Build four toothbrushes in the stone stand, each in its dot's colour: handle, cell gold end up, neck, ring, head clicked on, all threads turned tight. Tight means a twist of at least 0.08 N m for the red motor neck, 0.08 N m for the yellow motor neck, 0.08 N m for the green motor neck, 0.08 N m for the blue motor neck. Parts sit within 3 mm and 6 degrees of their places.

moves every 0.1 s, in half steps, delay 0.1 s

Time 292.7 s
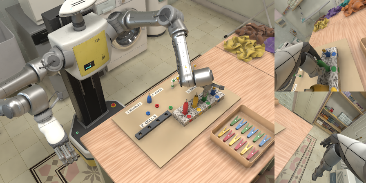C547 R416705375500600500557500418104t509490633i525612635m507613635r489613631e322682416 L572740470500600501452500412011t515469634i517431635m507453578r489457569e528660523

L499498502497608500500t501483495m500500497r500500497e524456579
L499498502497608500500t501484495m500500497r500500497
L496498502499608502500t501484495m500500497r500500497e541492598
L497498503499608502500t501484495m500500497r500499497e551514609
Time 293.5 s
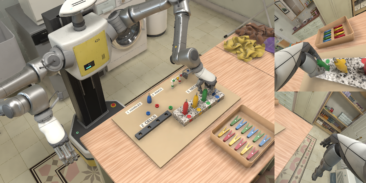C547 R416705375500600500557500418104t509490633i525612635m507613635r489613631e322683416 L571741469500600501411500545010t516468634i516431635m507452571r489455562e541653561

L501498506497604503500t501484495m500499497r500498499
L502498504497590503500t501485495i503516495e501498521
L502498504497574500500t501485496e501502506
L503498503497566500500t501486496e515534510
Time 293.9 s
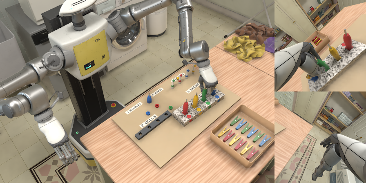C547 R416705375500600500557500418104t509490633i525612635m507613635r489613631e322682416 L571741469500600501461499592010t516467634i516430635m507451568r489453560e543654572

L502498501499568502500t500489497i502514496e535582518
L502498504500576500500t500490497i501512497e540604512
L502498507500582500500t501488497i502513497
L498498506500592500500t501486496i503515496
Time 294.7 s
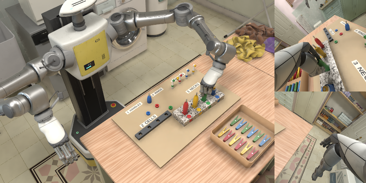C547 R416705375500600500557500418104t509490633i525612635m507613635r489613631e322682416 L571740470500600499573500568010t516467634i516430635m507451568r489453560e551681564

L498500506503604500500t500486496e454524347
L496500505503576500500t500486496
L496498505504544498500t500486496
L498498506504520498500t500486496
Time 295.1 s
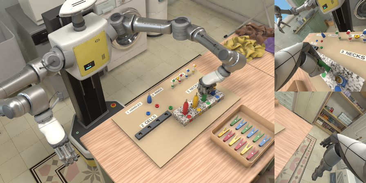C547 R416705374500600500557500418104t509490633i525612635m507613635r489613631e322682417 L571740470499600499599502513010t516467634i516430635m507451567r489453560e545686539

Lt500486496
Lt500485496
Lt500486496
Lt500489497i502513496
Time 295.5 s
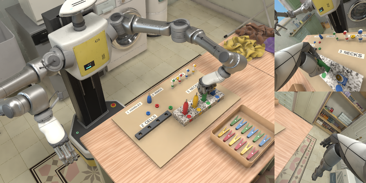C547 R416705375500600500557500418104t509490633i525612635m507613635r489613631e322682417 L571740470499600500600501508010t516467634i516430635m507451567r489453560e543687535

Lt500496499i501504499
Lt500501500i500499500
hold
L499498504498500499500t500501500
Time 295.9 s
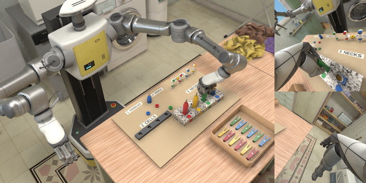C547 R416705375500600500557500418104t509490633i525612635m507613635r489613631e322682417 L571740470499600501600501508013t515469634i516428635m507451567r489453560e543687534

Li500499500
L498500506
hold
Li500501500
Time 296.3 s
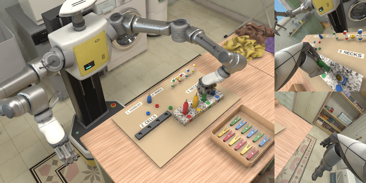C547 R416705375500600500557500418104t509490633i525612635m507613635r489613631e322682417 L571740470500600500600500508014t515470634i516427635m507451567r489453560e543687535

hold
hold
L499498504
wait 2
L499498504t500501500i500500499
L499494504t499504499i500497499
L499478504500498500500i500496500
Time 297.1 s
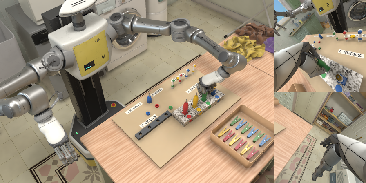C547 R416705374500600500557500418104t509490633i525612635m507613635r489613631e322682417 L572740470500600500600500508014t515470634i516428635m507451568r489453560e543687535

L499458504i500497501m500500501r500501501
L499430504t500502501m500501506r500502505e482466478
L495414503500496500500m500502508r500501506e481456479
L485420496500478500500m500502508r500501506e495456509
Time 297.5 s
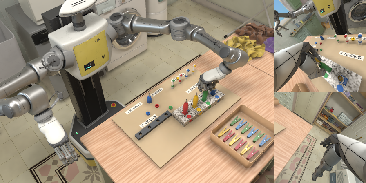C547 R416705375500600500557500418104t509490633i525612635m507613635r489613631e322682417 L572732470500600500600500509020t515474633i516424636m507452570r489454562e542682534

L476444488500456500500r500501505e514466550
L467466481500432500500r500502504e527470587
L458480476497414500500m500500502r500501503e531466605
L453488472497406500500m500500502e521462604
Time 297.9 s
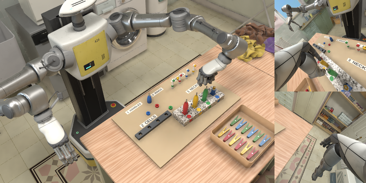C547 R416705374500600500557500418104t509490633i525612635m507613635r489613631e322682416 L568720467501600501593499537020t514475634i516424636m507454577r489456569e545674544

L450492470496404502500e508456589
L450496467496404502500m499499502e493442569
L451498468497404500500
L456498469497410500500m500499501
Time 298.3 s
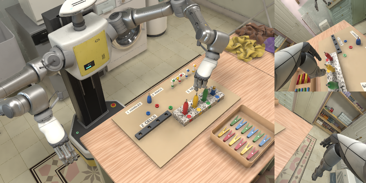C547 R416705375500600500557500418104t509490633i525612635m507613635r489613631e322682416 L558718460500600501549499587020t514475634i516424636m507454579r489457571e546663563

L457498473496416499500
L459500474496422499500e445408476
L461506476497426500500e440416456
L464512478497432500500e458452453
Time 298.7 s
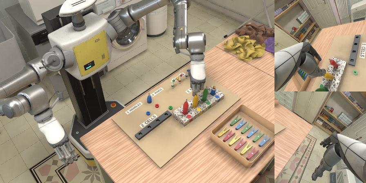C547 R416705375500600500557500418104t509490633i525612635m507613635r489613631e322683416 L550718454500600501490499599020t514475634i516424636m507453580r489457571e538645564

L471520484498446499500e485490462
L482522490498464499500
L493516497498482499500
hold
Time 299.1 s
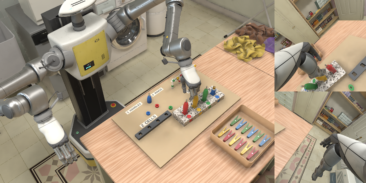C547 R416705374500600500557500418104t509490633i525612635m507613635r489613631e322682416 L544722450500600500453500588020t514475634i516424636m507453580r489457571e532639557

hold
hold
L500506503
L499518502
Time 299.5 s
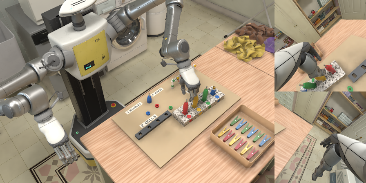C547 R416705375500600500557500418104t509490633i525612635m507613635r489613631e322682416 L544722449500600500450500587020t514475634i516424636m507453580r489457571e532640556

L499532502
L500542503
L500548503
L499550504
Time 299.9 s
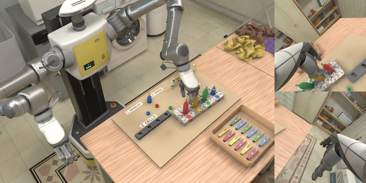C547 R416705374500600500557500418104t509490633i525612635m507613635r489613631e322682416 L543728449500600500451500587020t514475634i516424636m507453580r489457571e534643555

L499544504e511528486
L500538503e509522486
L500526503
L500516503
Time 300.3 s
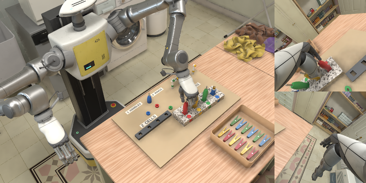C547 R416705375500600500557500418104t509490633i525612635m507613635r489613631e322683416 L544738449500600500451500587020t514475634i516424636m507453580r489457571e537649553

L500506503
hold
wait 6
L499498502500502500500t501496500i500505500
L497498500500504500500t501495500i500506500
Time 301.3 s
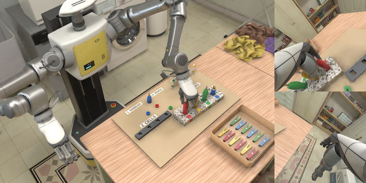C547 R416705375500600500557500418104t509490633i525612635m507613635r489613631e322682416 L544740449500600500451500587020t514475634i516424636m507453580r489457571e538650552

L497498500500506500500t501495500i500506500
L496498502499506502500t501496500i501506500
L497498503499508502500t500499500i500507500
L500500503500514500500t500495499i501507498m500500499
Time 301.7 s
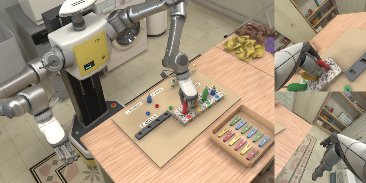C547 R416705374500600500557500418104t509490633i525612635m507613635r489613631e322682416 L543740449500600500454500589012t515470634i516429636m507453580r489457571e538650552

L500500503500532500500t501488497i502512496m500500497r500500497
L499500504500548500500t502481494i503516494m500500496
L499498504500556500500t501482495r500500497
L500498503500558500500t502483495i503518494m500500497r500500497e504510495
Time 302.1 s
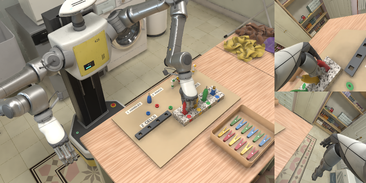C547 R416705374500600500557500418104t509490633i525612635m507613635r489613631e322682416 L543740449500600500473500596010t515468634i517431636m507453577r489457569e538649553

L497498503498558499500t501484496i503519494m500500497r500500497e537560515
L496498505500560500500t501484495m500500497r500500497e555600527
L502498507500564500500t501484495m500500497r500499497
L501498506500578500500t501483495m500500497r500499497
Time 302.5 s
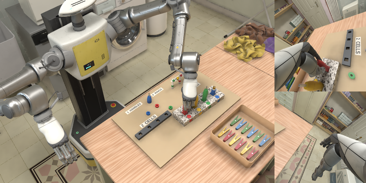C547 R416705375500600500557500418104t509490633i525612635m507613635r489613631e322682416 L543740449500600500514500599010t515468634i516431636m507452575r489456565e543658556

L498498506500590500500t501484495m500500497r500499497
L498498506500596500500t501484495m500500497r500499498
L498498506500598500500t501484496m500500497e490570417
L501498506500600500500t501484496m500500497r500498499
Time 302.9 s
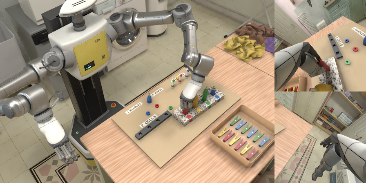C547 R416705374500600500557500418104t509490633i525612635m507613635r489613631e322683416 L543740449500600500567500574010t516468634i516431636m507452571r489455561e548678551

L501498506502590501500t501484496m500499497e462536394
L499500504503564500500t501484495
L499498504501536498500t501484495
L501498506500516497500t501484495
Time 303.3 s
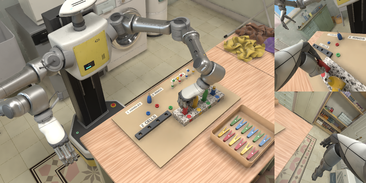C547 R416705374500600500557500418104t509490633i525612635m507613635r489613631e322682417 L543740449499600499597502524010t516468634i516431636m507451568r489453560e543685535

Lt501484495
Lt501484495
L500498503501502498500t500484496
Lt500484496
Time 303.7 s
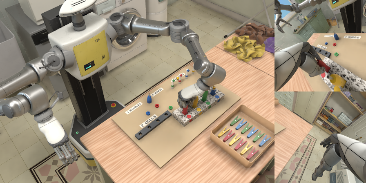C547 R416705375500600500557500418104t509490633i525612635m507613635r489613631e322682417 L543740450499600499598501517010t516468634i516431636m507451568r489453560e542686532

Lt500484495
Lt500484495
Lt500490497i502513496
Lt500498499i500503499
Lt500501500i500499500
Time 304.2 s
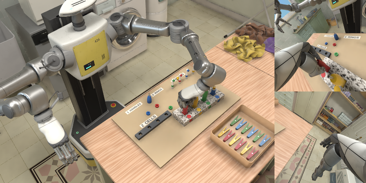C547 R416705374500600500557500418104t509490633i525612635m507613635r489613631e322682417 L543740449499600500599501517011t516468634i516431636m507451568r489453560e541686532

hold
Lt500501500
Li500499500
Lt500502500i500497500
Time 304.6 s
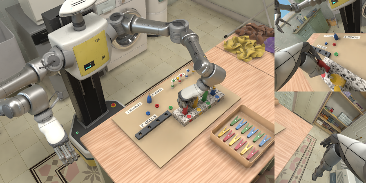C547 R416705375500600500557500418104t509490633i525612635m507613635r489613631e322682417 L543740450500600500599500516014t515470634i516429636m507451567r489453560e541686532

Lt500502500
Li500499500
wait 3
L499498504500498500500t500502500i500498500m500500502r500501501
L499494504t499503500i500497500m500501506r500502505
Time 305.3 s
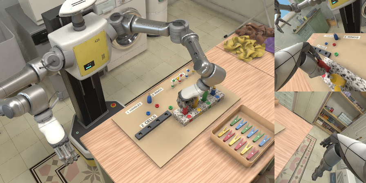C547 R416705374500600500557500418104t509490633i525612635m507613635r489613631e322682416 L543740449500600500599500516017t515472634i516427636m507451567r489453560e541686532

L499480504m500502508r500503507
L500460503m500502505r500502507
L500434503m500501504r500501505e488470490
L496418505500498500500m500501504r500500504e487456494
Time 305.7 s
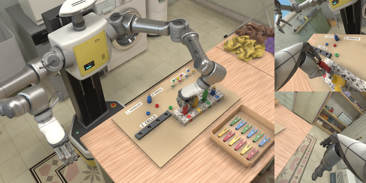C547 R416705374500600500557500418104t509490633i525612635m507613635r489613631e322682416 L543737450500600500599500517020t514475634i516423636m507453575r489456567e541684532

L479426516500488500500m500500502
L462446528500476500500m499500502
L448478538500468500500m499499502
L440504542499464502500
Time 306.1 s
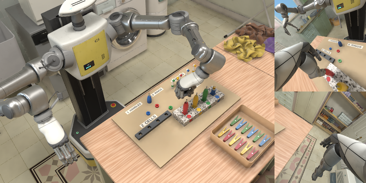C547 R416705374500600500557500418104t509490633i525612635m507613635r489613631e322682417 L539723452500600500597500525020t514475634i516423636m507454578r489456571e543675538

L437520542499462502500e521482585
L437522542499460502500m500499501e514476578
L436522544499462502500e509476572
L436522544499462502500
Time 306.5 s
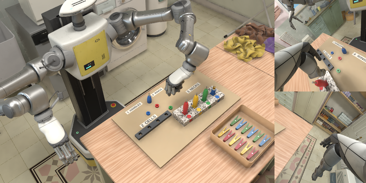C547 R416705375500600500557500418104t509490633i525612635m507613635r489613631e322682416 L527725460501600500587499550020t514475634i516423636m506453579r489456571e547670556

L436522544499462502500
L438522542499462502500
L437524542499462502500e490462544
L437524542499462502500e485456534
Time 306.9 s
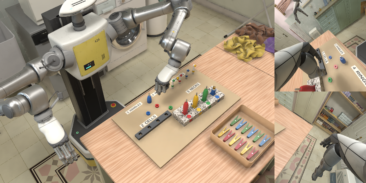C547 R416705375500600500557500418104t509490633i525612635m507613635r489613631e322682416 L514730468501600500570499572020t514475634i516423636m506453580r489456571e547664569

L440528542499464502500
L444536540499466502500
L459536528499476502500
L473530517500486503500
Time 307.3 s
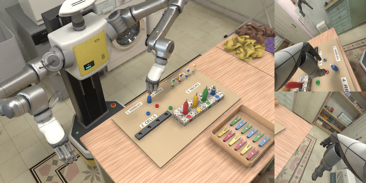C547 R416705375500600500557500418104t509490633i525612635m507613635r489613631e322682416 L502736476501600500549500587020t514475634i516423636m506453580r489456571e545656575

L489518507
hold
hold
hold
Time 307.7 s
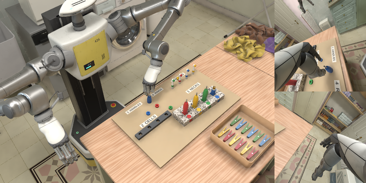C547 R416705374500600500557500418104t509490633i525612635m507613635r489613631e322683416 L499740478500600500543500590020t514475634i516423636m506453580r489456571e546659575

L502508504
L502518504
L502532504
L500542503
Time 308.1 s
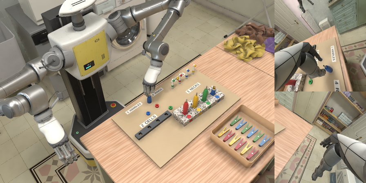C547 R416705375500600500557500418104t509490633i525612635m507613635r489613631e322683416 L499742478500600500543500590020t514475634i516423636m506453580r489456571e546660575

L500548503
L500550503e513542487
L500546503e512540489
L497538503e510536490
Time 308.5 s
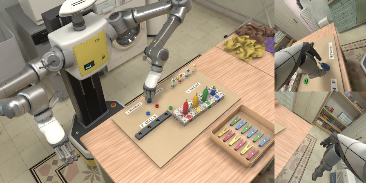C547 R416705374500600500557500418104t509490633i525612635m507613635r489613631e322683416 L499752478500600500543500590020t514475634i516423636m506453580r489456571e549668573

L497524503e508526494
L500516503498500499500e505518497
L500508503e503508497
hold
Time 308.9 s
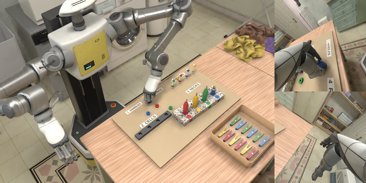C547 R416705374500600500557500418104t509490633i525612635m507613635r489613631e322682416 L499758478500600500543500590020t514475634i516423636m506453580r489456571e551674571

hold
hold
L499498504500498500500t500497500i500506499
Lt501495500i500507499
L499500504500498500500i500506500
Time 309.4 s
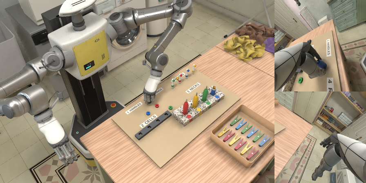C547 R416705374500600500557500418104t509490633i525612635m507613635r489613631e322682416 L499758478500600500543500591017t515473634i516426635m507453580r489456571e551674571

L500500503500498500500t501496500i500504500
L500498503500496500500t500497500i500505500
Lt500501500i500502500
Lt500495498i501506498m500500499r500500499
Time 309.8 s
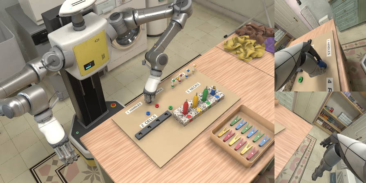C547 R416705374500600500557500418104t509490633i525612635m507613635r489613631e322682416 L499758478500600500541500591012t515470634i516430636m507453580r489456571e551675572

L499498502499498502500t501489497i502511496m500500496r500500497
L500486503t501485496i502513496
L506470502500494500500t501486496m500500497r500500497
L526456503498476499500t501486497m500500497r500500497
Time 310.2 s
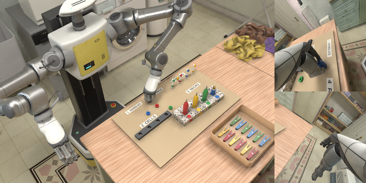C547 R416705374500600500557500418104t509490633i525612635m507613635r489613631e322682416 L499757478499600500540500592010t515469634i517432635m507453576r489456568e551675572

L549452504498454499500t501487497m500500497r500500497
L573458505500434500500t501487497m500500497r500500497
L586466505500422500500t501487496m500500497r500499497e501502534
L594472505500414500500t501487496m500500497r500499497e499500520
